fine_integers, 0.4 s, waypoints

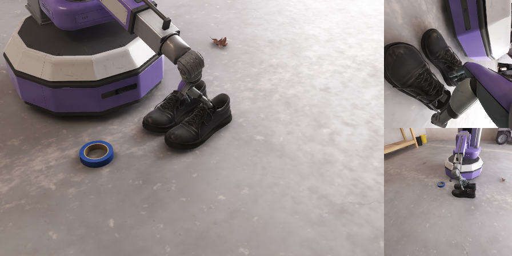R 520 197 130, 15 52 -84, -94 -18 -28, 93, tips 15 -8 122, 21 102 120, 4 103 123, -12 103 120, -28 100 99. Camera 1716 -549 1109, -68 41 -61, 52 86 0
51971,19738,12982,-20578,15759,2761,9310,1475,-754,12208,2117,10155,11969,356,10294,12316,-1240,10288,11973,-2847,9976,9922

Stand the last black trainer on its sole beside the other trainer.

50330,19121,20912,-20031,14948,2014,9310,1499,-1022,12205,2122,10273,11909,361,10524,12310,-1234,10507,11960,-2869,10137,9864
